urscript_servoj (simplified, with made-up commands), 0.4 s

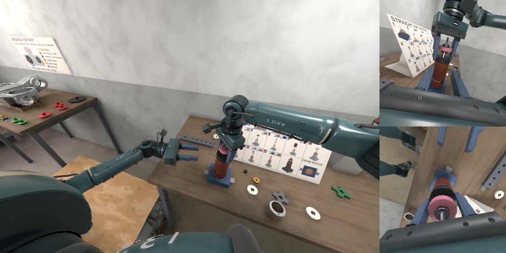R joints 89 11 -93 82 -90 87 -57, 477 6 165, 0 0 -100, 80 61 0, 59. L joints 18 46 -33 96 -40 51 -94, 451 120 151, 21 -98 -1, -98 -21 0, 42. Torso joints 466. Base. Camera 112 28 558, 75 26 -61, 33 -95 0
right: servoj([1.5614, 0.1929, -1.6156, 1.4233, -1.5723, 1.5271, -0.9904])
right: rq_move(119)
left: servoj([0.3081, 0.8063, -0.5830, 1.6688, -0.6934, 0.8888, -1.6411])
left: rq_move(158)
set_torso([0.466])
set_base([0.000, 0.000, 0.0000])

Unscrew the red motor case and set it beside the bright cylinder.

right: servoj([1.5727, 0.1936, -1.6055, 1.4204, -1.5568, 1.5400, -0.9938])
right: rq_move(142)
left: servoj([0.3069, 0.8071, -0.5823, 1.6700, -0.6929, 0.8887, -1.6419])
